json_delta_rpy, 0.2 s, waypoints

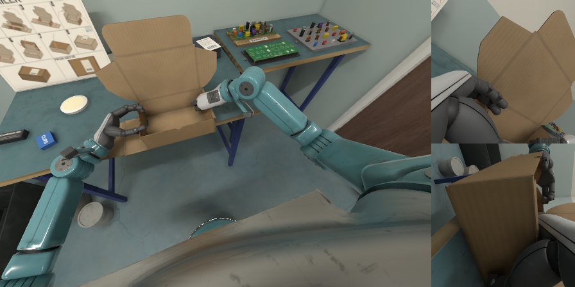R 591 -118 806, 63 0 -78, 3 100 3, 17, tips 15 33 123, 22 66 124, 4 64 125. L 550 106 860, -3 -100 -3, -99 4 -14, 61, tips 20 -10 125, 21 -86 126, 6 -86 125. Base. Camera 186 -22 1219, 48 -17 -86, -33 -94 0

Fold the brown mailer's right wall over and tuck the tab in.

{"right": {"position": {"x": 1.5, "y": -0.8, "z": -0.4}, "rotation": {"roll": 0.0, "pitch": 0.0, "yaw": -0.1}, "grip": 0.00, "thumb": {"thumb_x": 2.0, "thumb_y": 20.0, "thumb_z": -8.0}, "index": {"index_x": -1.1, "index_y": -14.3, "index_z": -4.8}, "middle": {"middle_x": 0.0, "middle_y": -11.0, "middle_z": -4.0}}, "left": {"position": {"x": 0.1, "y": -0.4, "z": -5.1}, "rotation": {"roll": 0.0, "pitch": 0.4, "yaw": -0.1}, "grip": 0.67, "thumb": {"thumb_x": -4.6, "thumb_y": 2.6, "thumb_z": -0.2}, "index": {"index_x": 0.0, "index_y": 0.1, "index_z": 0.0}, "middle": {"middle_x": -2.0, "middle_y": -0.3, "middle_z": 0.1}}}
